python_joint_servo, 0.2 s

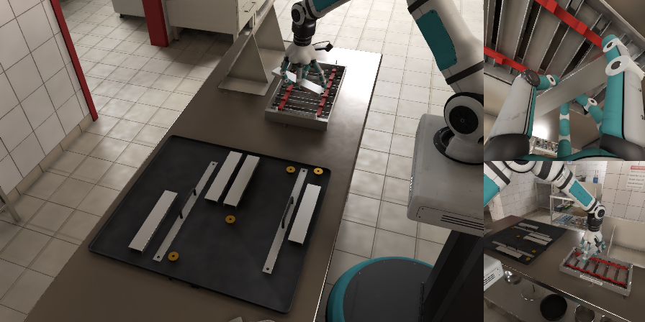R joints 35 41 87 1 49 -103, 565 -352 95, 4 -1 -100, 39 92 1, 40, tips 0 -28 146, 90 -30 145, 16 23 146, -16 23 146, -90 -30 144. Torso joints 742. Base. Camera 278 907 933, 27 -67 -69, -94 -34 -4
arm.servo_j([0.616, 0.723, 1.518, 0.021, 0.859, -1.805])
arm.gripper.move(0.040)
arm.move_thumb(0.000, -0.028, 0.146)
arm.move_index(0.090, -0.030, 0.145)
arm.move_middle(0.016, 0.023, 0.146)
arm.move_ring(-0.016, 0.023, 0.146)
arm.move_little(-0.090, -0.030, 0.144)
torso.move(0.742)
base.move(0.000, 0.000, 0.000)

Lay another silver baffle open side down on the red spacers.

arm.servo_j([0.698, 0.780, 1.417, 0.031, 0.900, -2.023])
arm.gripper.move(0.025)
arm.move_thumb(0.000, -0.014, 0.139)
arm.move_index(0.089, -0.028, 0.145)
arm.move_middle(0.016, 0.012, 0.142)
arm.move_ring(-0.016, 0.012, 0.143)
arm.move_little(-0.089, -0.029, 0.145)
